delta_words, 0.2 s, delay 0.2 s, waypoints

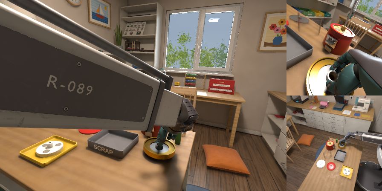R 81 339 546, -27 96 6, 18 -1 98, 25, tips 16 27 122, 24 66 122, 6 68 123, -8 29 64, -17 31 56. Base. Camera 380, 1 24 97, 100 -4 0

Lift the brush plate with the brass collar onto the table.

R left 1 down 20 tipaway 0 close 14t502520493i499490498m500490496r500500499l501500500 B500499500
